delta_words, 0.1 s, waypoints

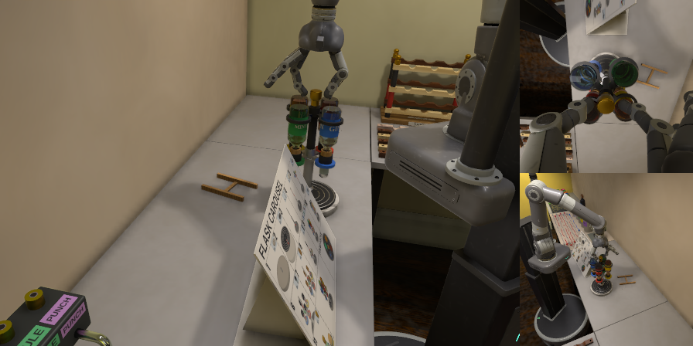R 160 308 1066, 0 100 0, -98 0 22, 42, tips 0 -33 176, 30 124 157, 0 32 178, -30 124 157. Base. Camera 660, 2 47 88, 100 -3 0

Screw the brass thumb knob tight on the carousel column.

R right 0 ccw 23 open 1t500499500i500499501m500500500r500500500 B499500500
